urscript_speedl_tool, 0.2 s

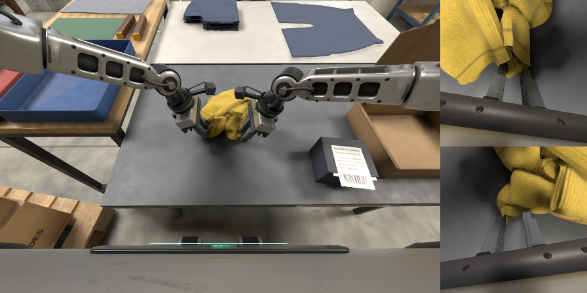R 77 453 330, -38 93 0, -1 0 100, 28. L -51 453 344, 38 93 0, 0 0 -100, 23. Base. Head 0 58. Camera 468, 0 85 53, 100 0 0

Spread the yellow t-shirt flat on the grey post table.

speedl(in_tool([0.000, 0.000, 0.000, 0.00, 0.00, 0.00]), a=5) # right
rq_move(214) # right
speedl(in_tool([0.000, 0.000, 0.000, 0.00, 0.00, 0.00]), a=5) # left
rq_move(220) # left
set_base([0.000, 0.000, 0.00])
set_head([0.00, 0.00])
